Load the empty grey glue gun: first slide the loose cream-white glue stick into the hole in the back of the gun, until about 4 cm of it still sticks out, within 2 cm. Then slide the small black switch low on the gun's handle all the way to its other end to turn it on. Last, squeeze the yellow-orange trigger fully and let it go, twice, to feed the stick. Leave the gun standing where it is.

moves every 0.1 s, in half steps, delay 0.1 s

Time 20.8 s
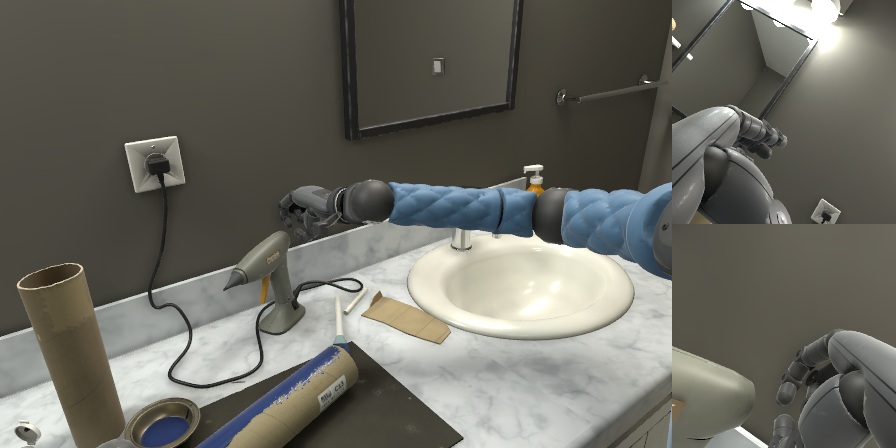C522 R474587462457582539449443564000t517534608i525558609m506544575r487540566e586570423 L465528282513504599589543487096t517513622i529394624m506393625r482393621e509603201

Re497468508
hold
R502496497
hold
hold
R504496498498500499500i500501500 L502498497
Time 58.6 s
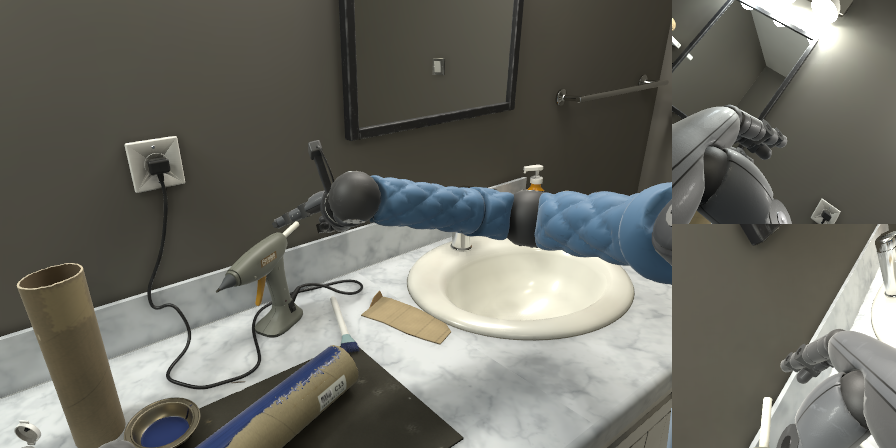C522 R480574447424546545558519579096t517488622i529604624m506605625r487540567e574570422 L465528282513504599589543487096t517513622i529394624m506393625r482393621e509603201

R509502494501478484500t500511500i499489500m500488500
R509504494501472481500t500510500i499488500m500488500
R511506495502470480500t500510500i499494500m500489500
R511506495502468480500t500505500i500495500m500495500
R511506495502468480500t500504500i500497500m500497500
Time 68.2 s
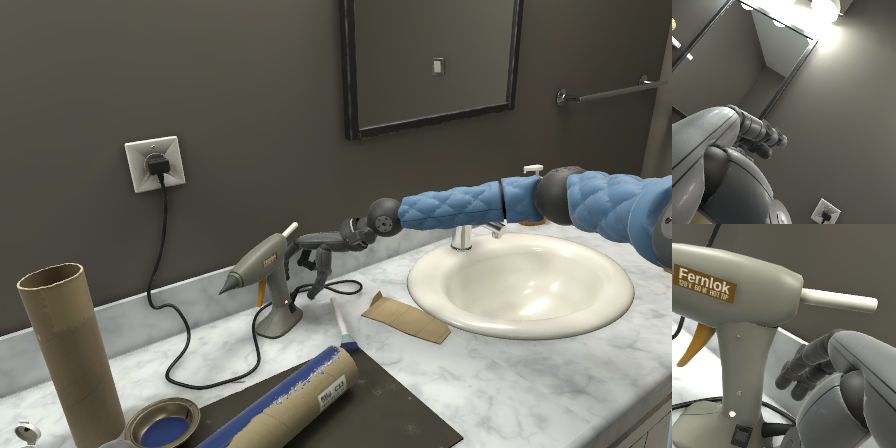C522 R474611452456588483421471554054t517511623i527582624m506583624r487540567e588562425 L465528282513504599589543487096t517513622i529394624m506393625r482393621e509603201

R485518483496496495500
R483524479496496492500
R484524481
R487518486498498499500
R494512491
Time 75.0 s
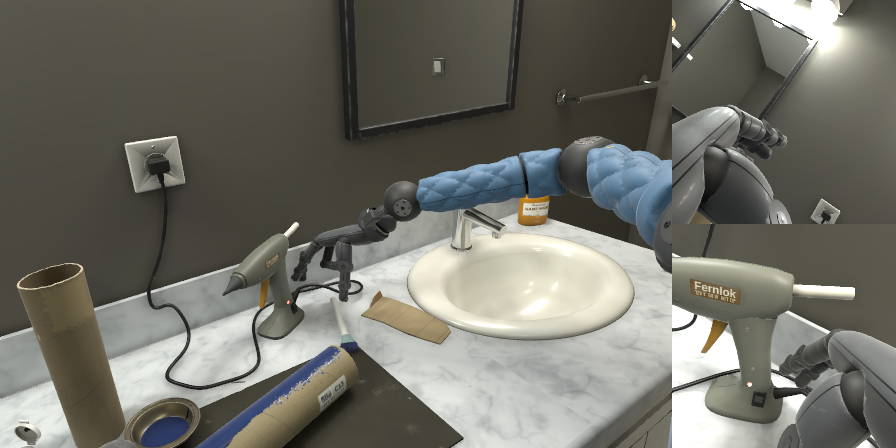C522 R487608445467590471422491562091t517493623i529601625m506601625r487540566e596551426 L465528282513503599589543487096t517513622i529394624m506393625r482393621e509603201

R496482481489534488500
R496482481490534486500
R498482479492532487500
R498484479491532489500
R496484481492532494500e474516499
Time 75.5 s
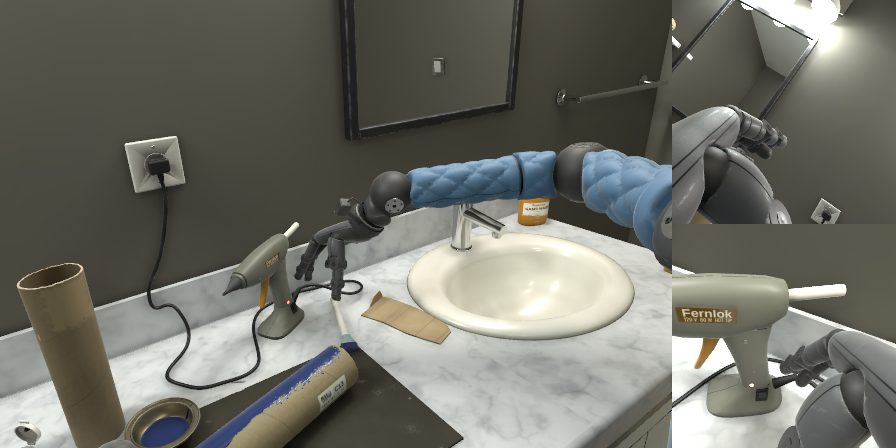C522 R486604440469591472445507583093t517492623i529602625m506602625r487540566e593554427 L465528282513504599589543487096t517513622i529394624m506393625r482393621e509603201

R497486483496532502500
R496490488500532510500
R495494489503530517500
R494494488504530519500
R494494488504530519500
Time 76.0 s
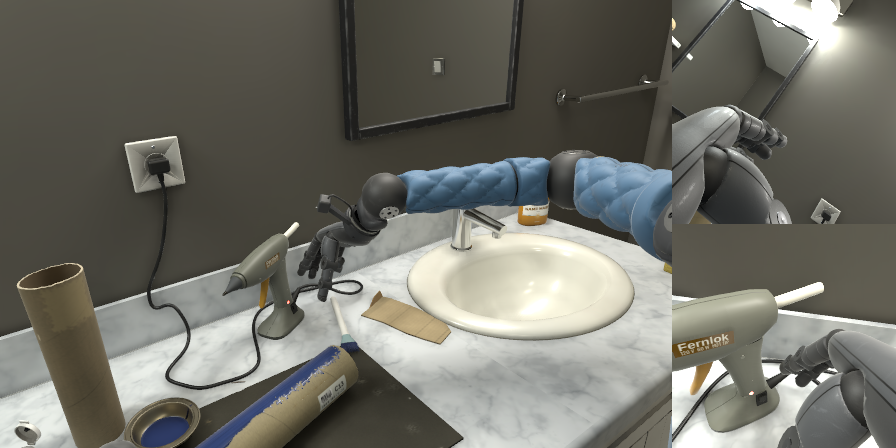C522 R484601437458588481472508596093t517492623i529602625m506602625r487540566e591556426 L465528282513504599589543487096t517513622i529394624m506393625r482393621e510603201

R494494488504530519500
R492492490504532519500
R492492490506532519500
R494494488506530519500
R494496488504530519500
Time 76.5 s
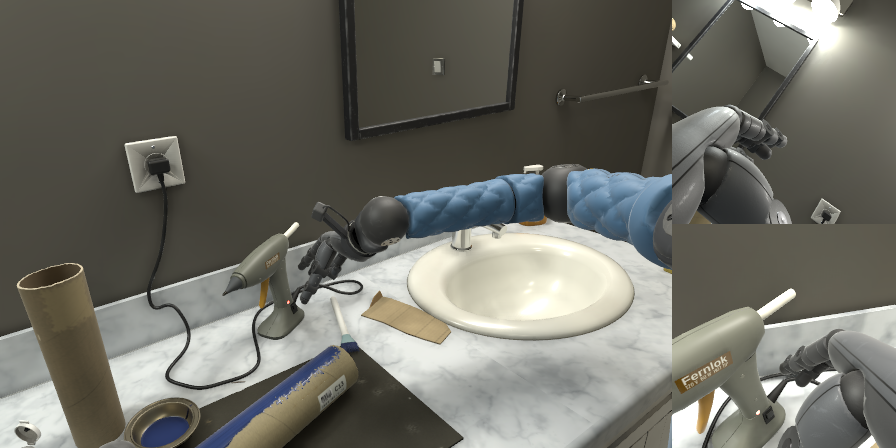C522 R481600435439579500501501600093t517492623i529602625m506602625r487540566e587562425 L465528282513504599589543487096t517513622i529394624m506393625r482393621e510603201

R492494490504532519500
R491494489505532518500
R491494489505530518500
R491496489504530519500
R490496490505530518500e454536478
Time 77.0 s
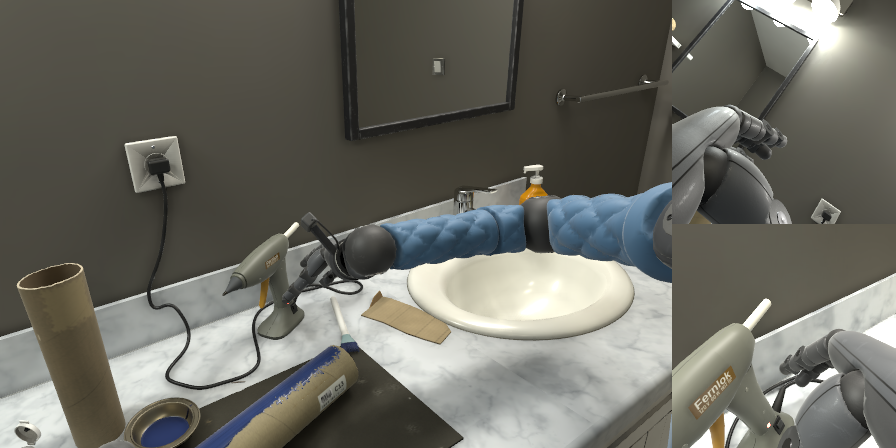C522 R478599433429567523530500595093t517492623i529602625m506602625r487540566e578574421 L465528282513504599589543487096t517513622i529394624m506393625r482393621e510603201

R485502497505522513500
R479508502503514509500
R475516507
R474520513
R473522515
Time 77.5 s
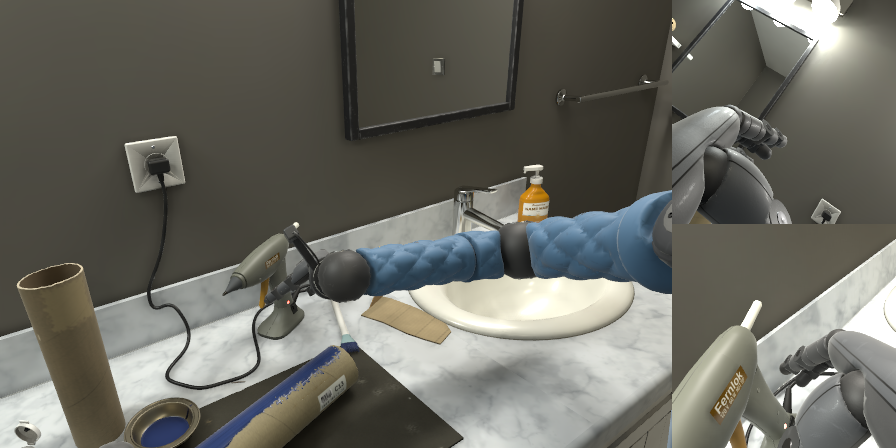C522 R472601434428558537547502588093t517492623i529602625m506602625r487540566e568581416 L465528282513504599589543487096t517513622i529394624m506393625r482393621e509603201

R471520514
R476516510
R485510507
R495504504
hold
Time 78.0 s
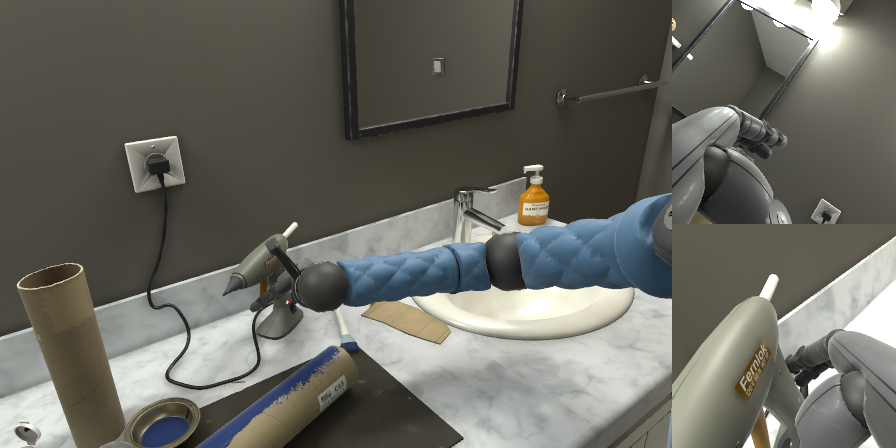C522 R465606438428558537547502588094t517492623i529602625m506602625r487540566e564584413 L465528282513504599589543487096t517513622i529394624m506393625r482393621e509603201

hold
R502496497t500505501i500498500m500498500
Rt500507501i500496500m500495500
Ri500496500
R503498499t500504500i500496500m500495500
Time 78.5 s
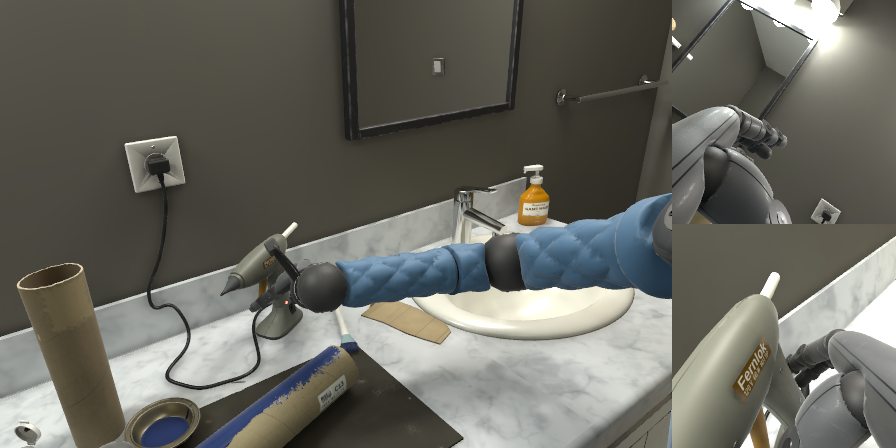C522 R465607438427558537547502588087t517496624i528600625m506600625r487540566e564584413 L465528282513504599589543487096t517513622i529394624m506393625r482393621e509603201

R503498502503502499500t500503500i500496500m500501500
R505498503504502498500t500501500i500496500
R505498503504500498500t500499500i500499500
R504500505507500497500t500510501i500497501m500494500r500500499
R505500506508500496500t500522501i499492501m500488500r500500497
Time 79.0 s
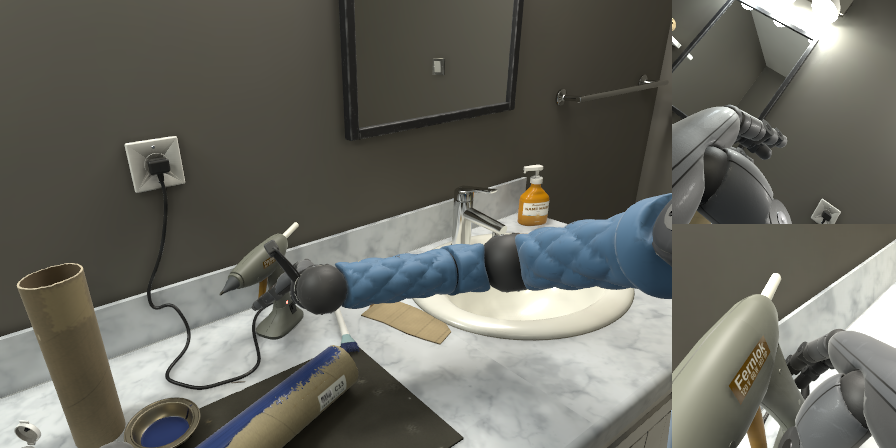C522 R466607439428558539547499588082t517498624i528595625m506599625r487540566e564584413 L465528282513503599589543487096t517513622i529394624m506393625r482393621e509603201

R507500505508500496500t501530499i499486501m500485499
R507500505509500497500i499486501m500487499r500500497
R505500503509500497500t502522498i499484500m500486499r500500497
R503498502t503521496i499483498m500486498r500500497
Rt503522496i499483498m500486498r500500497
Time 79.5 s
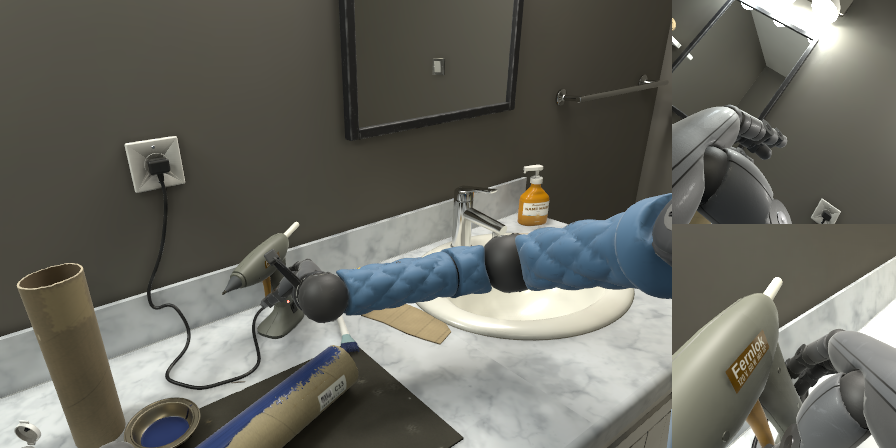C522 R467608441430557544547491588059t516512624i527588626m506588625r487540562e564584413 L465528282513504599589543487096t517513622i529394624m506393625r482393621e509603201

Rt503524495i499483498m500486498r500500497
Rt503526495i499483498m500486498
Rt503527494r500501498
hold
hold
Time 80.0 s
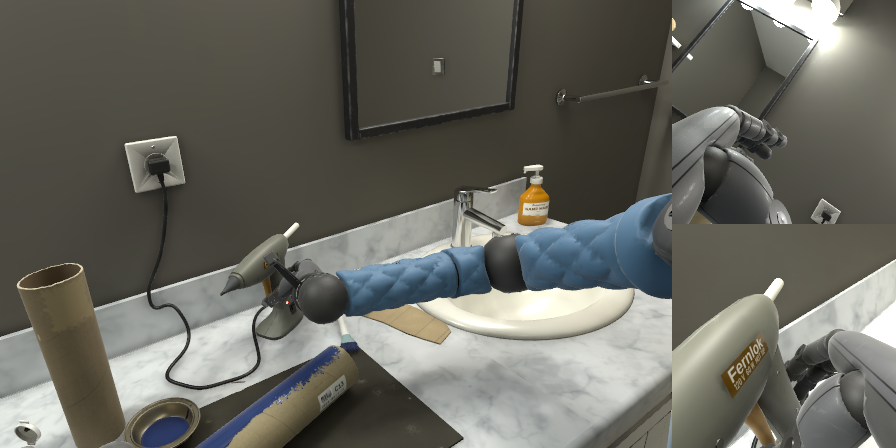C522 R467608441431557544547490588053t516514624i527583625m506583624r487541558e564584413 L465528282513503599589543487096t517513622i529394624m506393625r482393621e509603201

Ri499484498r500501499
hold
Rt503522497i499487499m500490499
R501496496496500502500t501509500i500495500m500496500
R499494494492500504500t500499500i500501500m500501500r500499501
R498494492492500504500i500501500m500501500e496494502
R500494493492500504500t501503500i500501500m500500499
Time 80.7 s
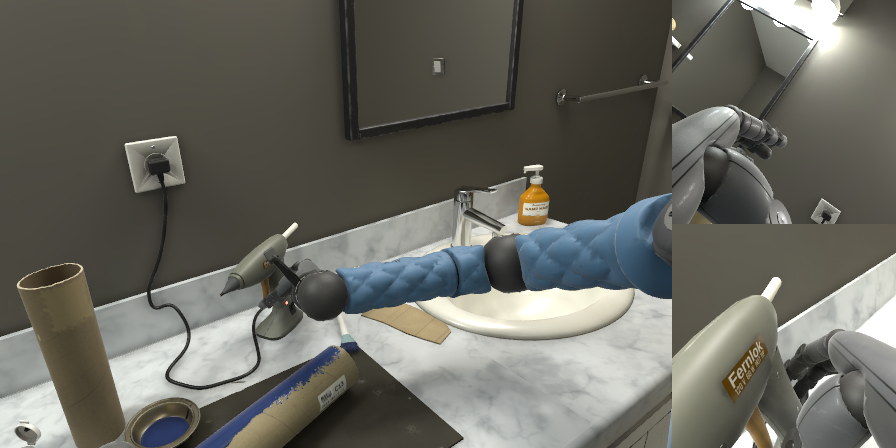C522 R466607440430558542547494588065t515505624i527587625m506587625r487541557e564584413 L465528282513503599589543487096t517513622i529394624m506393625r482393621e509603201

R500494493492500504500t501506500i500499500m500499500
R498494492492500504500t501504500i500501500m500501500r500500501
R497494493495500504500t502498500i501507500m500506500r500499504
R499494494496500502500t502493501i501512500m500511500r500499506
R501494496t502493500i501509500m500511500r500499506
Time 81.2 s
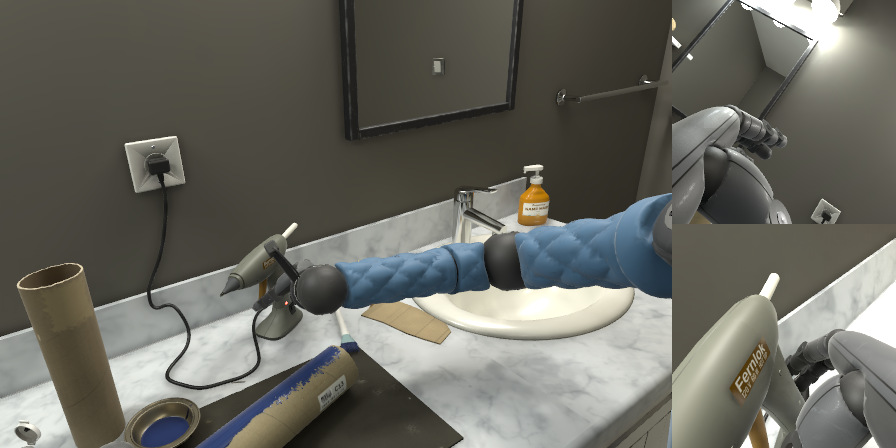C522 R465607438428558538547501588081t516498623i528595625m506596624r487540560e563584413 L465528282513503599589543487096t517513622i529394624m506393625r482393621e509603201

Rm500507500r500500505
Rt500499500i500498500m500499500
Rt500503500m500497500
Rt500506500i500495500m500495500
Ri500495500m500495500
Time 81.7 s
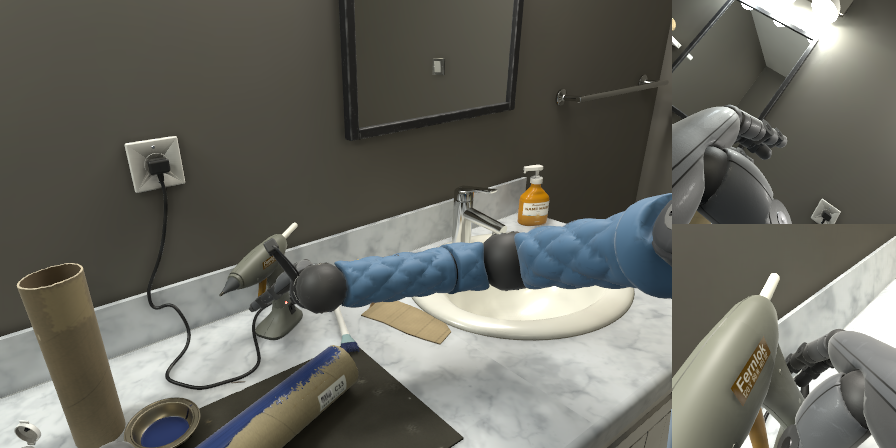C522 R465607438428558538547502588088t517495624i528600625m506601624r487540566e563584413 L465528282513504599589543487096t517513622i529394624m506393625r482393621e509603201

R504498501t500505500i500495500m500495500
R505498503503500499500t500506500i500495500m500495500
R505500503507500497500t500502500i500501500m500495500
R505500503507500497500t500506500i500498500m500498500
R505500503507500497500t499517501i499492501m500494500r500500498
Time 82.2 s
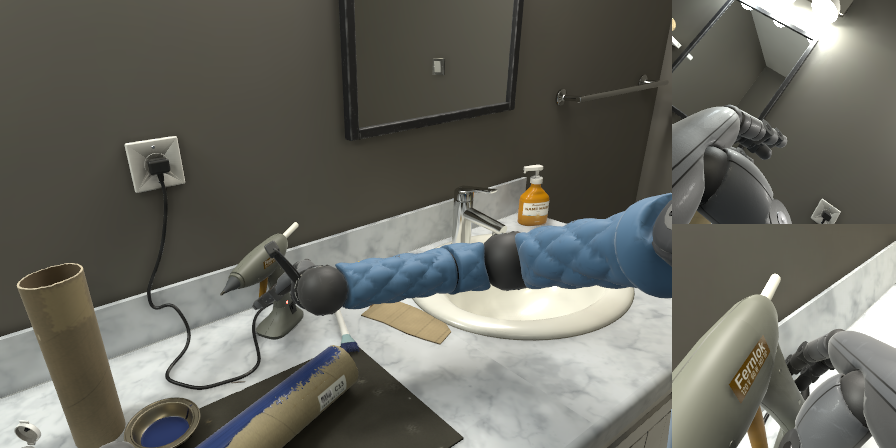C522 R466607439428558539547499588079t518499623i528596625m506595624r487540566e563584413 L465528282513503599589543487096t517513622i529394624m506393625r482393621e509603201

R505500506508500496500t499528499i499487501m500488500r500500497
R505500506508500496500t500529498i499486501m500487499
R505500506508500496500t501527497i499484500m500485499r500500497
R505498503507500497500t502524496i499482499m500484498r500500497
Rt502523495i499481498m500483497r500500497
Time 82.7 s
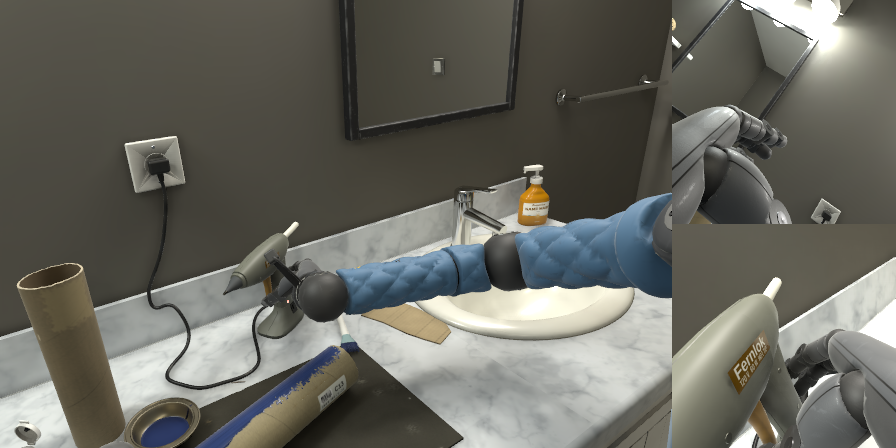C522 R467608441430557543547491588055t516515624i527587625m506587625r487540562e564584413 L465528282513504599589543487096t517513622i529394624m506393625r482393621e509603201

Rt503524495i499482498m500484497r500500497
Rt503525495
Rm500487498r500501498
hold
Rt502522496i499488499m500490498
R501496496496500502500t501508499i500495500m500496500
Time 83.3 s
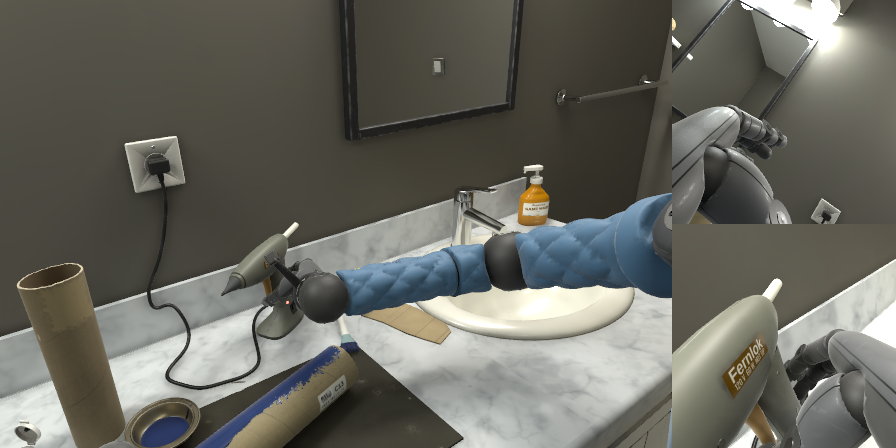C522 R467608441430557544547490588053t517514624i527584625m506583624r487541558e564584413 L465528282513504599589543487096t517513622i529394624m506393625r482393621e509603201

R498494492492500504500t500499500i500501500m500501500r500499501
R497494491491500506500t500499500m500501500
R498494492492500504500t501503500i500501500m500499500
R498494492492500504500t500506500m500498500
R498494492493500503500t501503500i500501500m500500499r500500501
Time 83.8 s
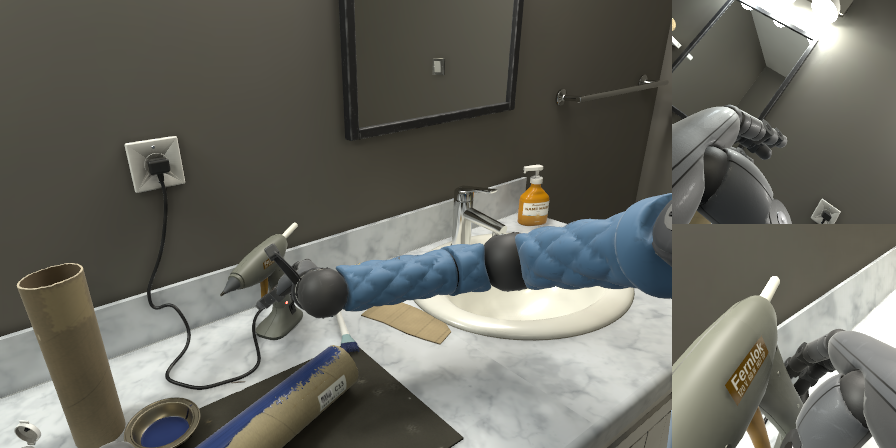C522 R466607439429557540547497588069t516504623i527589625m506590624r487540559e564584413 L465528282513503599589543487096t517513622i529394624m506393625r482393621e509603201

R500494493496500502500t501497501i501507500m500506500r500500504
R501494496496500502500t502492501i501513500m500512500r500500505
R501496496t502493501m500513500r500500505
Rt501494499i500502500m500508500r500500504
R501498496t500498499i500499500m500499500
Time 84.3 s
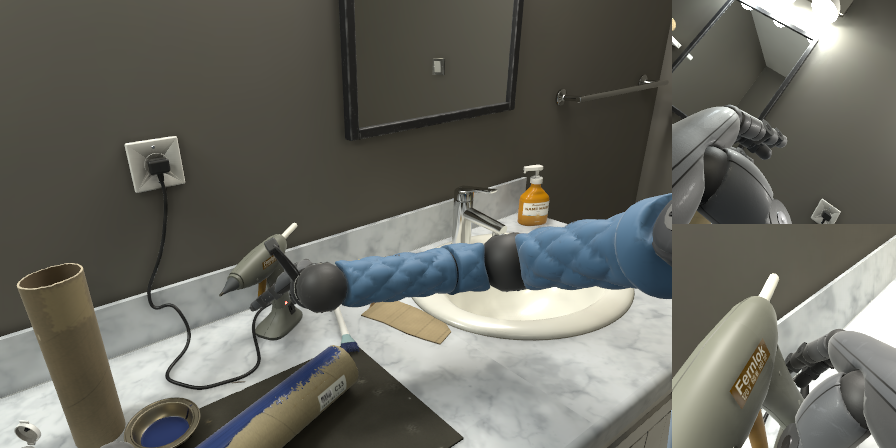C522 R465606438428558538547502588092t517494624i529603624m506603625r487540564e563584413 L465528282513503599589543487096t517513622i529394624m506393625r482393621e509603201

R501496496t499500500i500498500m500496500
R506492495m500496500
R515486493
R528478488
R537468482
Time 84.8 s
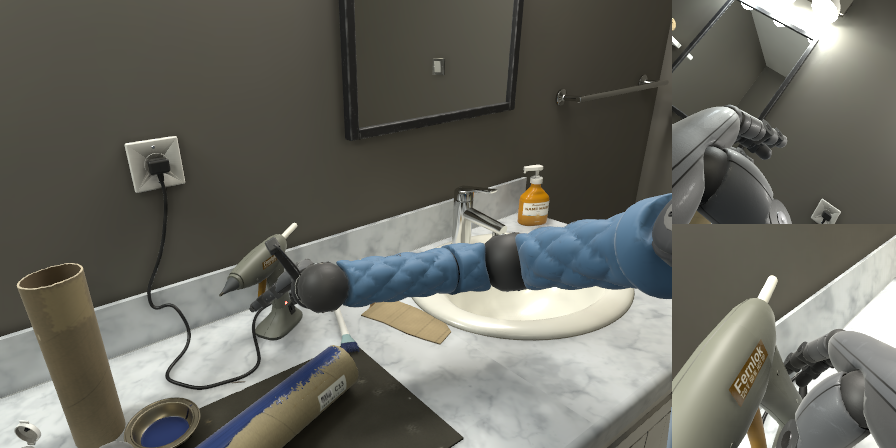C522 R466605437428558538547502588092t517492624i529601624m506601624r487540566e564584413 L465528282513503599589543487096t517513622i529394624m506393625r482393621e509603201

R543460481502500501500e526480518
R544452479502500504500e525474520
R545442478503500507500
R546436476504500508500
R545434478504500508500
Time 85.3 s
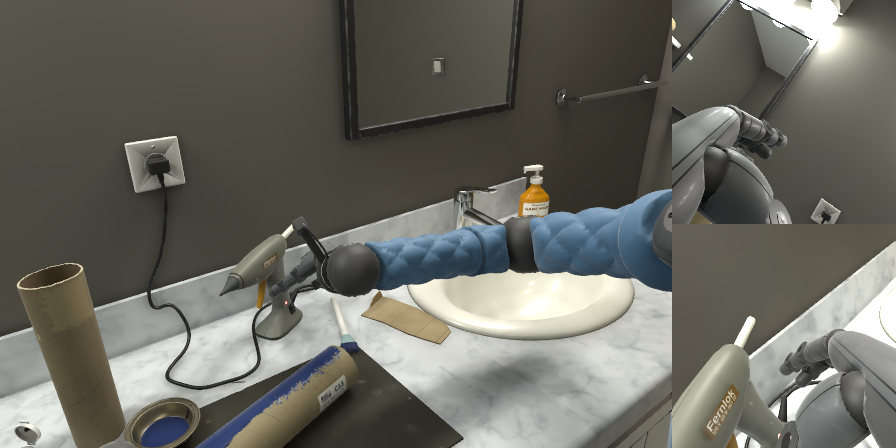C522 R477594432426555538547502588092t517492623i529601624m506601624r487540566e572578418 L465528282513503599589543487096t517513622i529394624m506393625r482393621e509603201

R541436480504500508500
R531450483503500507500
R521466488502500504500
R510482492
hold
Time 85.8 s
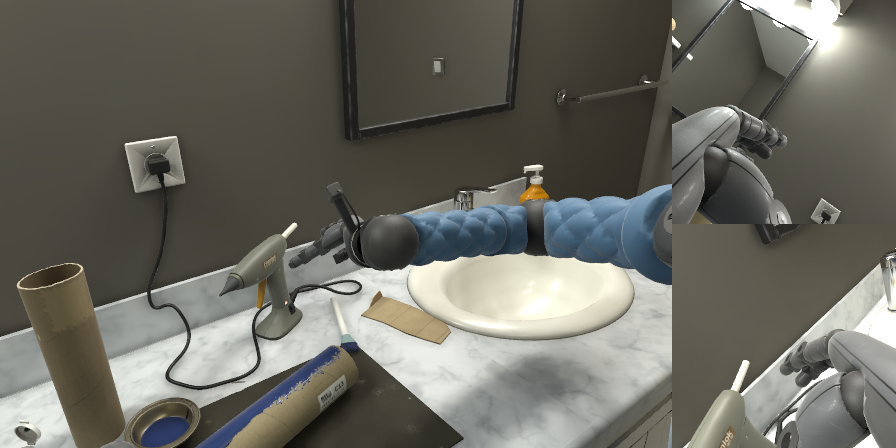C522 R487580427423549540547502588092t517492623i529601624m506601624r487540566e577573421 L465528282513503599589543487096t517513622i529394624m506393625r482393621e509603201

hold
hold
hold
hold
hold
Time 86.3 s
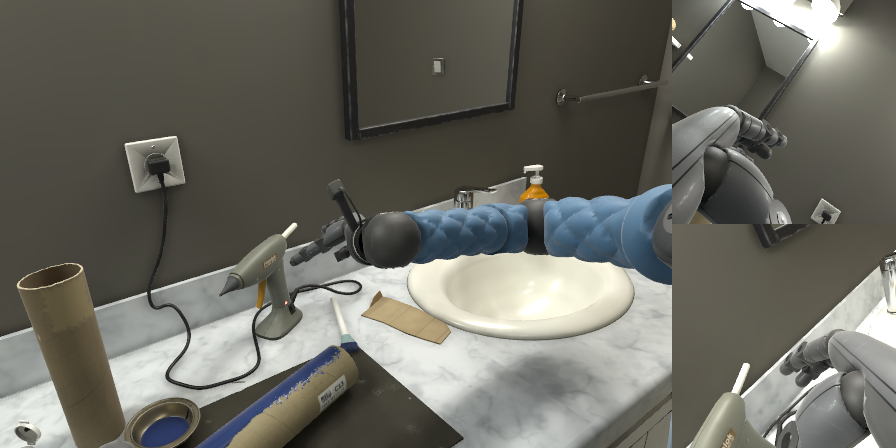C522 R487579427423549540547502588092t517492623i529601624m506601624r487540566e577573422 L465528282513504599589543487096t517513622i529394624m506393625r482393621e509603201

hold
hold
hold
hold
hold
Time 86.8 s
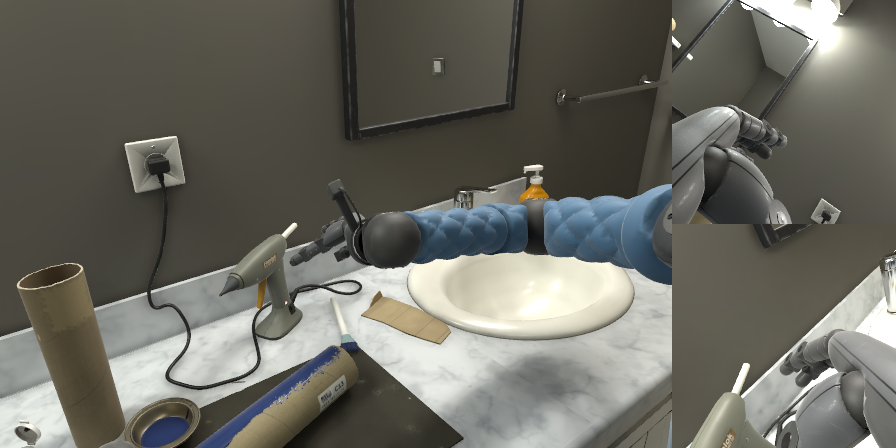C522 R487579427423549540547502588092t517492623i529601624m506601624r487540566e577573422 L465528282513503599589543487096t517513622i529394624m506393625r482393621e509603201

done
